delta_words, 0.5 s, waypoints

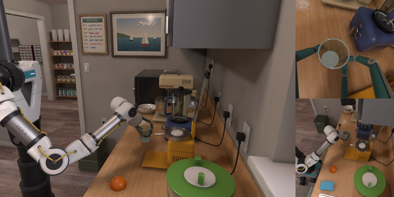R 12 504 1033, 49 73 47, 69 0 -72, 42, tips 0 -72 198, 3 2 197, -6 3 199. Camera 571, 0 27 96, 100 0 0

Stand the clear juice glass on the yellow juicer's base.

R left 10 up 42 near 62 cw 18 tipleft 1 open 3t500519501i484490491m516481490
